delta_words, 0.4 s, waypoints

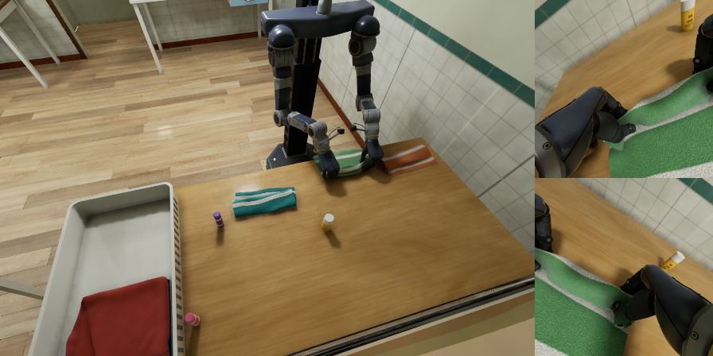R 301 906 686, 20 98 -3, 30 -9 -95, 7, tips 20 31 125, 23 55 127, 3 51 127, -13 48 122, -28 49 109. L 465 906 740, -13 98 -14, -31 9 95, 6, tips 20 -30 126, 21 -53 126, 3 -49 126, -12 -46 120, -28 -49 109. Base. Camera 1733, -1 80 59, 100 1 0

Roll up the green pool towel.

R left 1 down 3 away 2 tipaway 1 tipleft 1 close 7t497510496i499500498m500508498r499516501l497515502 L left 1 down 3 away 2 tipaway 1 tipleft 1 close 6t496489495i499499498m500491499r498483503l497484503 B500500500
